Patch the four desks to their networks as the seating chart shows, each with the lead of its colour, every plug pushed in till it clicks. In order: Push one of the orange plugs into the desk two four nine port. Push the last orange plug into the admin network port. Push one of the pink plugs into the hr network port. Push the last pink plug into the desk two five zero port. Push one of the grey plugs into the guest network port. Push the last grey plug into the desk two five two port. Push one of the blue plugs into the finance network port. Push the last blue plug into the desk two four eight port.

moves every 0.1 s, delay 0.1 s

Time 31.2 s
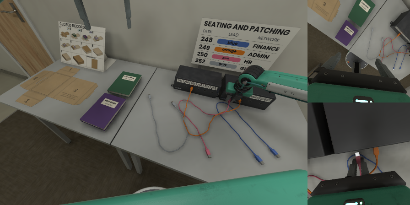C549 R609635371509597524594500465013e652558282 L465536354500600500599500513110e397521307

R501499505
R502499506
R503499507
R503499507
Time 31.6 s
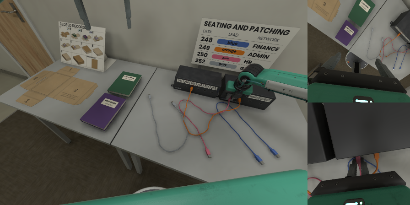C549 R610635374509597524594500465013e651558284 L465536354500600500599500513110e397521307

R503500508
R503500508
hold
R503500506
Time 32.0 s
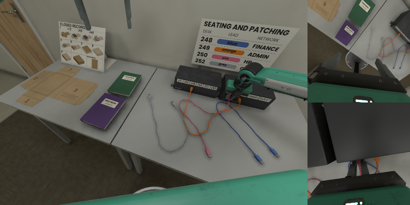C549 R611635376509597523594500465013e651558286 L465536354500600500599500513110e397521308

hold
hold
R501500502
R499500498
R499500497
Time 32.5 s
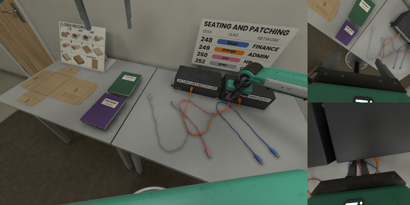C549 R611635376509597523594500465013e651558286 L465536354500600500599500513110e397521308

hold
hold
hold
R499499498500500500515
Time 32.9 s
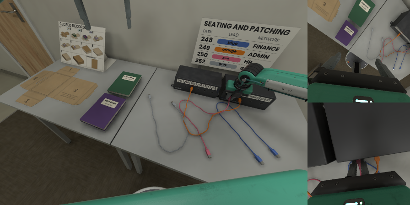C549 R611635375510596525594500465013e651558284 L465536354500600500599500513110e397521307

R499499498500500500513
R499499498
hold
R499497498
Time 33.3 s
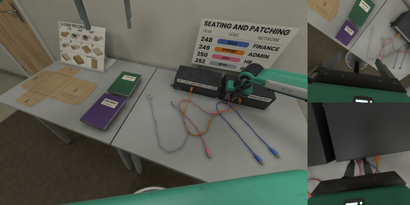C549 R611635375510596525594500465026e651558284 L465536354500600500599500513110e397521307

R498489495
R494480490
R485479477500503500500
R476484465499509500500e504495492 Le502501501
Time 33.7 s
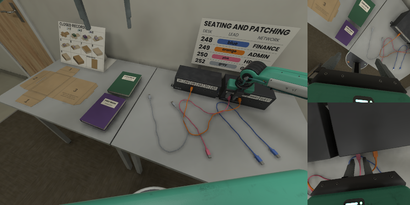C549 R608630370510596525593500463026e652557281 L465536354500600500599500513110e397521307

R475492463499521500500e500496500
R478497468500533500500e496498508
R480500470500539500500e494499513
R480500471499540500500
